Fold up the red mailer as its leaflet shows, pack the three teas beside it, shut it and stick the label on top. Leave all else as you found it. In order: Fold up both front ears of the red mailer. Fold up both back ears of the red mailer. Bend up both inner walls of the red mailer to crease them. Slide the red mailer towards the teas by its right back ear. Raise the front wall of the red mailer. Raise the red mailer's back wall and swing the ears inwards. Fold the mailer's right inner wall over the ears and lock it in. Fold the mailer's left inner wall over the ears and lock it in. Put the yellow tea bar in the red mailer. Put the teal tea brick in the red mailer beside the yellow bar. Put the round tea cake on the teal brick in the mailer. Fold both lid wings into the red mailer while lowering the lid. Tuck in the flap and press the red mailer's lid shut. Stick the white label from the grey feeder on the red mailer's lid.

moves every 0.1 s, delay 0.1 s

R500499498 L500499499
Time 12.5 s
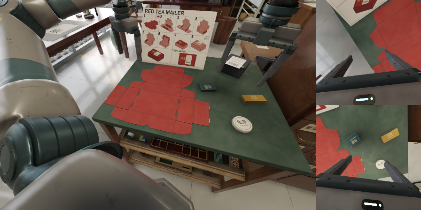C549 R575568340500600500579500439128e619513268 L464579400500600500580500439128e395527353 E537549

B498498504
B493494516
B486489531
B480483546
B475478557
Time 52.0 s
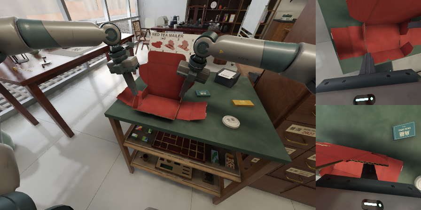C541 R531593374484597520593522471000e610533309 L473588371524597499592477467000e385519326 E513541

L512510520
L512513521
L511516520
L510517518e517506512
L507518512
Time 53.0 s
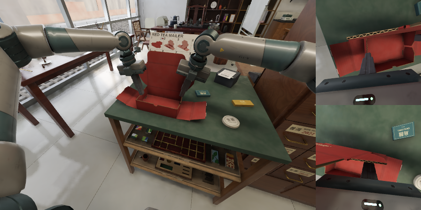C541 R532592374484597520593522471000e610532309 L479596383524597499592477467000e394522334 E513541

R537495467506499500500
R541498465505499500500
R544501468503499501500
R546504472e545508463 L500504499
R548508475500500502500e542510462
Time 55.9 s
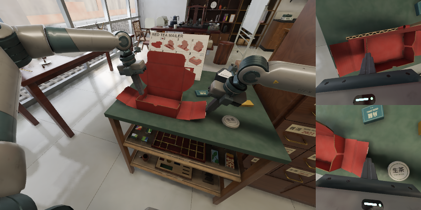C541 R559603354481594528593527474000e642542285 L479596383524597499592477467000e394522334 E513541

R482473506e485483513
R478473507e480479516
R477475507499501497500e475478520
R479480506498502493520
R481483506496503488500
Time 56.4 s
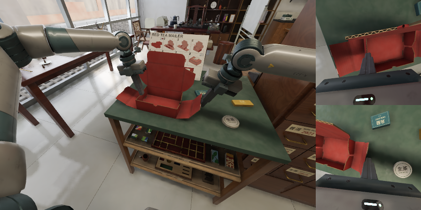C541 R551592356483595527593525473000e635534290 L479596383524597499592477467000e394522334 E513541

R482484505495503485540
R482485506495503484530
R480488506495503485523
R474493509496502490500
R468498511
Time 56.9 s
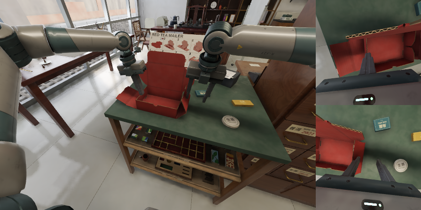C541 R543586359504598521595503468064e617523302 L479596383524597499592477467000e394522334 E513541

R465505512
R465510512500500499503
R468515511
R473518509
R479520507
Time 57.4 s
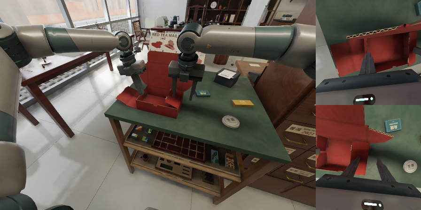C541 R529589364507598519594500467067e601522311 L479596383524597499592477467000e394522334 E513541

R485520504501500501490
R492521502e493510506
R499522500501500500491
R503523499
R505524498500500500491
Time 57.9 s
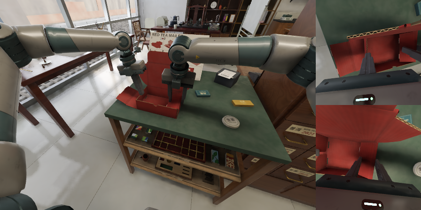C541 R524598366507598520594500467051e595526314 L479596383524597499592477467000e394522334 E513541

R507521497
R507518497499500500491
R507511497
R506506498500500500494
R507502498
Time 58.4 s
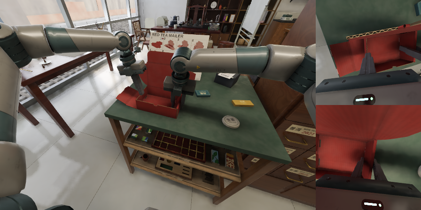C541 R526605365507598519594500467028e598530315 L479596383524597499592477467000e394522334 E513541

R509501497
hold
R506501498500500499472
hold
hold
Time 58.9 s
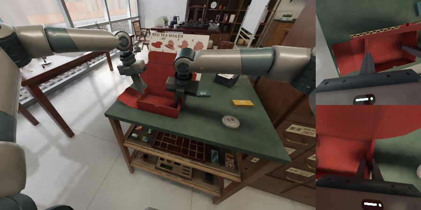C541 R529605364506598520594501466011e600531314 L479596383524597499592477467000e394522334 E513541

hold
hold
hold
R499502500499500499506
R499504500499501497500
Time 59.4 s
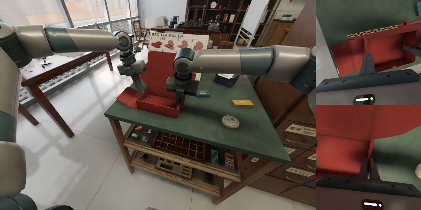C541 R529605364507598520594500467008e600531314 L479596383524597499592477467000e394522334 E513541

R499505500498501496500
R499507500498501494500
R499509500
R499512500
R499514500
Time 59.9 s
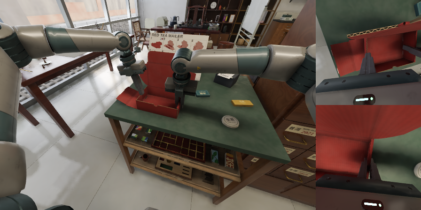C541 R529606365511598519594496466010e598530315 L479596383524597500592477467000e394523334 E513541

R499515500499501497506
R499515500
hold
hold
L500499497
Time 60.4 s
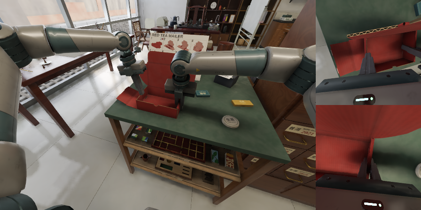C541 R529607365511598519594496466010e597531316 L479596383524597499592477467000e394523335 E513541

L500491497500500500500
L490483502503501499500
L478478511507501497500
L464485518509500496500e469503482
L455494520509500495500e463510479
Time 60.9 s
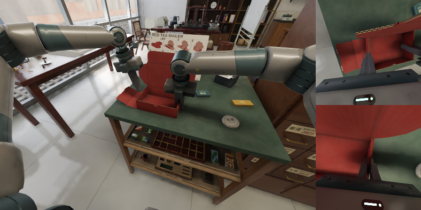C541 R529607365510598519594496466010e597531315 L474591385526597504591477465000e391522332 E513541

L449502518506500495500e464515480
L447506516e467518481
L447509514501501497500e473517484
R500509499 L450512512
L461515509
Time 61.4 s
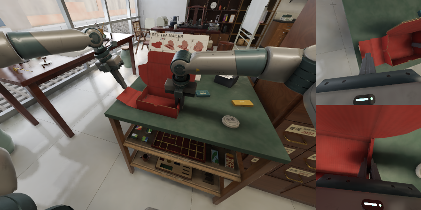C541 R529607365510598519594496466010e598531315 L453592392532594510589474463000e375527323 E513541

L475517506
L488513503500500500500
hold
hold
hold
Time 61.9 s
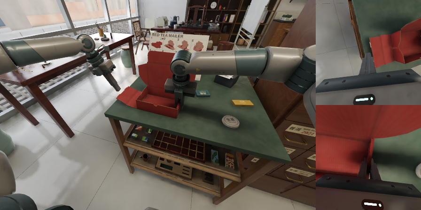C541 R529607365511598519594496466010e598531315 L444598395533594510589473463000e370532320 E513541

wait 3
L501500500
hold
hold
L503514501
L505526501
L507528500
L507519498
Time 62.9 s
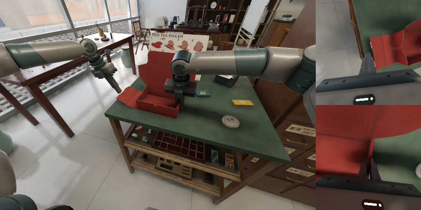C541 R529607365511598519594496466010e598531315 L445603395533594510589473463000e371534321 E513541

L507508497
L507502497
L507494498
L508487498e506490503
L510479497e507487503
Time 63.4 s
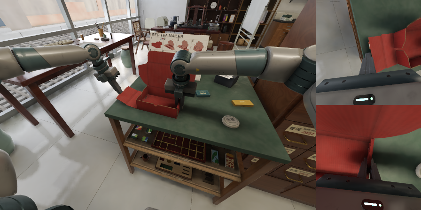C541 R529607365511598519594496466010e598531315 L448605394533594510589473463000e371536322 E513541

L513475495
L519472493
L522472492
L523475492501500504500
L521479492502499508520
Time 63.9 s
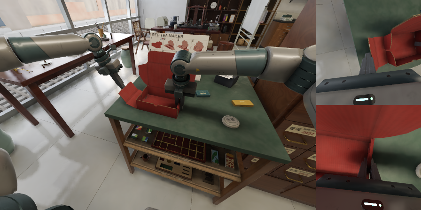C541 R529607365511598519594496466010e598531315 L454594392532594510589473463000e374530323 E513541

L520481493504498512500
L519483494505497514540
L518485494505496515540e532468510
L520488493505497515540e534471511
L526493490503498510529e533477511
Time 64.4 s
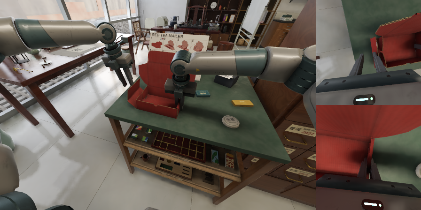C541 R529607365511598519594496466010e598531315 L462587389514598517594493466045e384519326 E513541

L533499488502499505522
L536505487
L536509487
L532514489
L528518491
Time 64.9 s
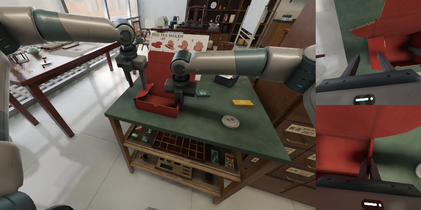C541 R529607365510598519594497466010e597531315 L476587384507598520594500467067e396512331 E513541

L520520493e518503510
L515520494500500500490
L508521497
L502522499500500500492
L497523501
